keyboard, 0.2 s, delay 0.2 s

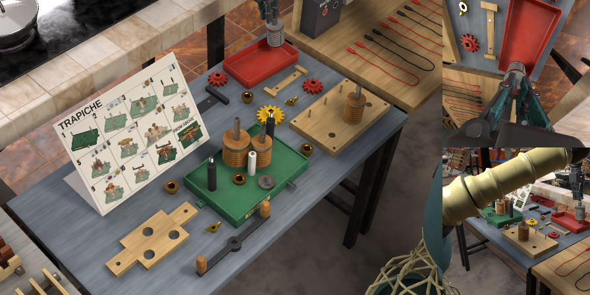R 160 1224 1654, 19 97 16, -64 0 76, 13. Base. Camera 1407, 0 75 66, 100 0 0

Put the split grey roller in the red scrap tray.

> a4 f10 s3 x13
